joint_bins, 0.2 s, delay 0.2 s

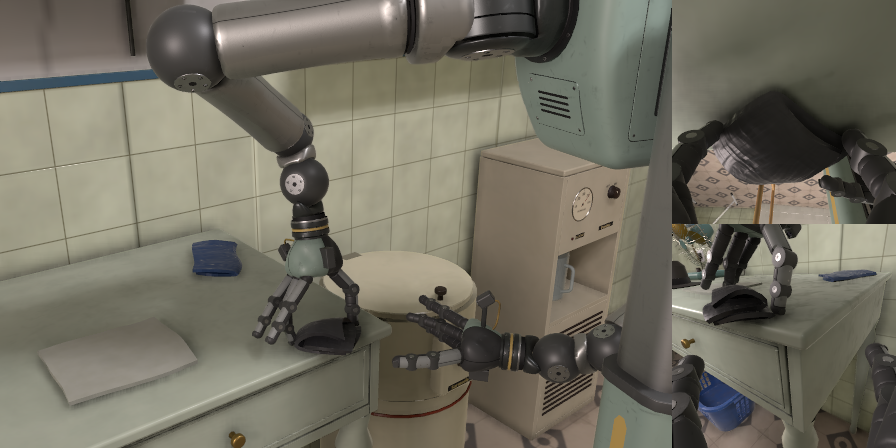R joints -5 8 -88 73 37 24 101, 219 235 840, 58 81 1, 81 -58 0, 126, tips 0 -76 144, 23 102 130, 0 74 147, -23 103 129. L joints 73 75 -111 120 -68 -11 -126, 260 372 870, -25 -3 -97, 19 -98 -2, 96, tips 0 57 145, 23 -103 129, 0 -56 147, -23 -102 129. Torso joints 847. Camera -634 701 1393, 87 -34 -34, -37 -93 0

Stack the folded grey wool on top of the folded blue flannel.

113 125 156 132 96 134 105 255 128 128 128 128 128 128 128 128 128 128 128 128 128 128 128 128 128 128 128 194 128 128 128 128 128 128 128 128 128 128 128 128 128
